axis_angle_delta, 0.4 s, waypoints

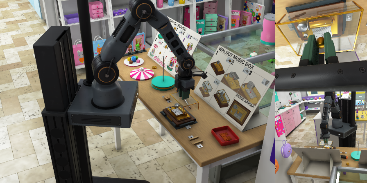R 415 124 135, 0 0 -100, 54 -84 0, 15. Base. Camera 400 -1330 1027, -13 85 -51, 99 13 -3

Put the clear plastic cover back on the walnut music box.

position: -2.4 -0.3 -3.2; rotation: 0.07 0.99 -0.14 0.3; gripper: 0.0
base: 0.0 0.0 0.0
